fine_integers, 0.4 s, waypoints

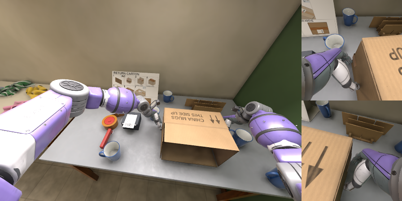R 483 -356 891, -44 38 -82, 86 -8 -50, 72, tips 14 4 125, 21 91 125, 4 91 125, -12 93 121. L 484 0 891, -39 -54 -75, -86 -7 50, 72, tips 14 -4 124, 21 -91 125, 4 -91 125, -12 -92 121. Base. Head 7 41. Camera 96 11 1437, 74 10 -66, 13 -99 0
48299,-35573,89109,-19465,-16184,1290,7183,1351,397,12458,2071,9072,12509,435,9088,12500,-1219,9272,12131,48444,19,89144,18871,-15036,455,7222,1362,-397,12415,2065,-9113,12502,395,-9125,12535,-1205,-9203,12140,0,0,0,1308,7198

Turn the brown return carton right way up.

48185,-37182,89151,-19536,-16144,1319,7503,1527,161,12460,2071,9172,12509,436,9107,12501,-1222,9259,12131,48440,1631,89140,18914,-15027,478,7408,1462,-197,12415,2104,-9144,12501,397,-9140,12537,-1208,-9190,12140,-1,5,0,1311,7199
